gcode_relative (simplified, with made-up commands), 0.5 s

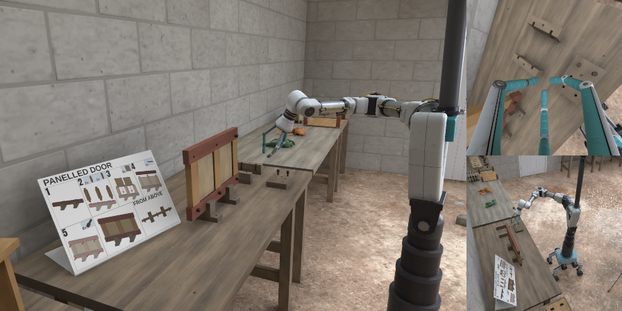R 712 -205 978, 45 9 -89, -87 -17 -46, 25, tips 0 -19 200, 17 10 200, -16 10 199. Base. Camera -79 1221 1439, 55 -79 -28, -82 -57 0

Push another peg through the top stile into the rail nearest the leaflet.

G91 G1 X-8.2 Y-58.5 Z-38.8 A-3.4 B18.4 C-0.6 S25.1
